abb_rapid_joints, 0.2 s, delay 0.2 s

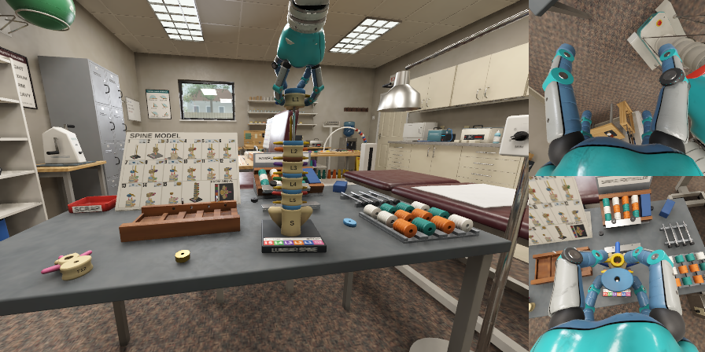R joints 134 71 -113 117 -108 75 52, 540 -302 343, 70 -32 -64, -71 -45 -54, 50, tips 0 -25 120, 22 0 120, 0 38 123, -36 0 123. L joints 97 76 -56 119 -62 104 -20, 361 259 308, 0 0 -100, 0 -100 0, 126, tips 0 73 123, 73 0 123, 0 -73 123, -73 0 123. Torso joints 342. Base. Head -27 11. Camera 161 -42 247, 88 -44 -19, -45 -89 0
T_ROB_R: MoveAbsJ [134.4,71.4,-112.8,116.7,-107.9,75.2,51.9], vmax, fine, tool0;
T_ROB_R: g_MoveTo 49.7;
T_ROB_R: Set_thumb [0.0,-25.3,120.3];
T_ROB_R: Set_index [22.3,0.0,119.9];
T_ROB_R: Set_middle [0.0,37.9,122.9];
T_ROB_R: Set_ring [-36.2,0.0,123.0];
T_ROB_L: MoveAbsJ [96.7,76.3,-56.1,119.0,-62.1,104.4,-20.1], vmax, fine, tool0;
T_ROB_L: g_MoveTo 126.1;
T_ROB_L: Set_thumb [0.0,72.7,123.1];
T_ROB_L: Set_index [72.8,0.0,123.1];
T_ROB_L: Set_middle [0.0,-72.8,123.1];
T_ROB_L: Set_ring [-72.8,0.0,123.1];
Set_torso [341.8];
Set_base [0.0,0.0,0.0];
Set_head [-26.7,11.0];

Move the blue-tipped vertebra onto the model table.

T_ROB_R: MoveAbsJ [134.7,71.4,-112.5,116.6,-107.4,75.6,51.6], vmax, fine, tool0;
T_ROB_R: g_MoveTo 34.8;
T_ROB_R: Set_thumb [0.0,-25.3,120.2];
T_ROB_R: Set_index [21.7,0.0,119.7];
T_ROB_R: Set_middle [0.0,22.5,119.4];
T_ROB_R: Set_ring [-21.6,0.0,119.4];
Set_base [0.2,0.0,0.0];
Set_head [-26.7,11.1];
